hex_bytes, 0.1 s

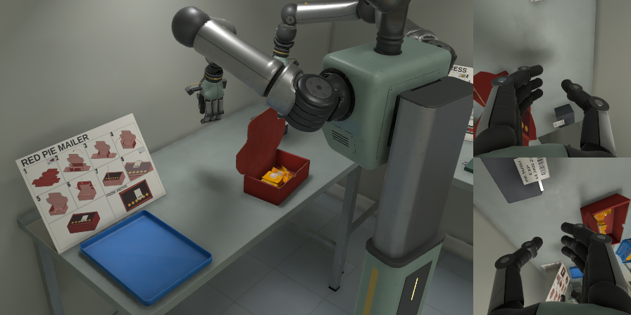R 151 810 1800, -19 97 -15, 59 -1 -80, 30, tips 0 -25 145, 23 23 147, 0 23 146, -23 23 147. L -84 789 1567, -16 97 16, -50 -23 84, 31, tips 0 25 145, 23 -23 146, 0 -23 146, -23 -22 146. Base. Camera 1051, 1 52 85, 100 -2 0

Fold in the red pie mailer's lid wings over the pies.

8058057FC800800800C2D8008008008008008008008008008008008007F97FC7FA800800800C2080080080080080080080080080080080080077274E853
